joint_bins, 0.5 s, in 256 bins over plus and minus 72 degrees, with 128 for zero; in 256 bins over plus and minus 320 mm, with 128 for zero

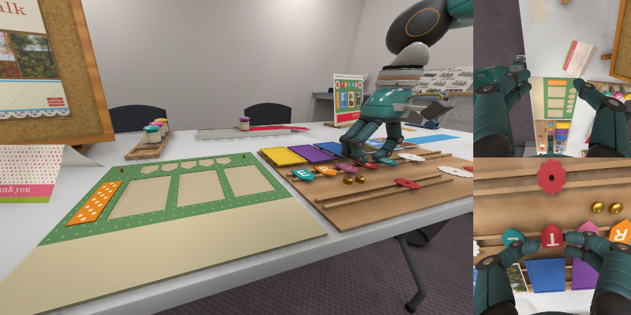R joints 104 101 -94 119 94 -65 -51, 419 -379 782, -1 2 -100, 0 100 2, 35, tips 0 -27 130, 12 26 131, -12 26 131. L joints 154 97 -99 118 -60 100 52, 399 294 1045, 1 0 -100, 100 0 1, 67, tips 0 43 146, 12 -41 146, -12 -41 146. Torso joints 374. Base. Head -14 24. Camera 183 -23 930, 89 -23 -41, -25 -97 0

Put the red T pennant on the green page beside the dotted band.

127 126 127 128 125 129 130 72 128 128 128 128 128 128 128 128 128 128 128 128 128 128 128 128 137 128 128 128 128 128 128 128 128 128 128 128 128 128 128 128
